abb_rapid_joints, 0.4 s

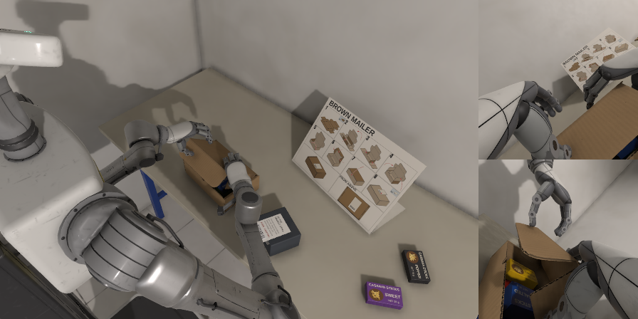R joints 24 36 -61 96 -41 -2 73, 554 17 972, 42 49 -77, 35 70 63, 82, tips 11 2 134, 25 103 135, 6 98 135, -11 94 131. L joints -4 12 -29 133 -9 -63 19, 518 142 1047, 42 -11 -90, -87 22 -43, 60, tips 12 -13 134, 25 -89 135, 6 -90 135, -11 -91 131. Torso joints 901. Base. Camera 27 -559 1890, 47 49 -73, 71 -71 -1
T_ROB_R: MoveAbsJ [23.7,36.0,-61.1,96.1,-40.9,-2.1,72.6], vmax, fine, tool0;
T_ROB_R: g_MoveTo 82.5;
T_ROB_R: Set_thumb [10.7,2.0,133.7];
T_ROB_R: Set_index [25.0,103.4,135.2];
T_ROB_R: Set_middle [6.4,98.0,135.2];
T_ROB_R: Set_ring [-11.0,94.1,131.2];
T_ROB_L: MoveAbsJ [-4.1,12.5,-28.6,133.1,-9.5,-63.4,19.1], vmax, fine, tool0;
T_ROB_L: g_MoveTo 60.2;
T_ROB_L: Set_thumb [12.5,-13.1,133.5];
T_ROB_L: Set_index [24.9,-89.3,135.3];
T_ROB_L: Set_middle [6.5,-89.6,135.4];
T_ROB_L: Set_ring [-11.4,-91.2,131.5];
Set_torso [901.0];
Set_base [0.0,0.0,0.0];

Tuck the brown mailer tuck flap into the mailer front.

T_ROB_R: MoveAbsJ [23.6,35.8,-61.0,95.8,-40.9,-1.8,72.5], vmax, fine, tool0;
T_ROB_R: g_MoveTo 80.6;
T_ROB_R: Set_thumb [9.6,2.9,133.8];
T_ROB_R: Set_index [24.8,98.9,135.3];
T_ROB_R: Set_middle [6.4,97.8,135.3];
T_ROB_R: Set_ring [-11.1,94.5,131.2];
T_ROB_L: MoveAbsJ [-5.9,12.9,-28.8,130.0,-10.0,-58.3,19.8], vmax, fine, tool0;
T_ROB_L: g_MoveTo 49.4;
T_ROB_L: Set_thumb [13.2,-18.7,134.1];
T_ROB_L: Set_index [24.9,-83.6,135.4];
T_ROB_L: Set_middle [6.5,-83.9,135.4];
T_ROB_L: Set_ring [-11.4,-84.4,131.5];
Set_base [0.1,0.0,0.0];
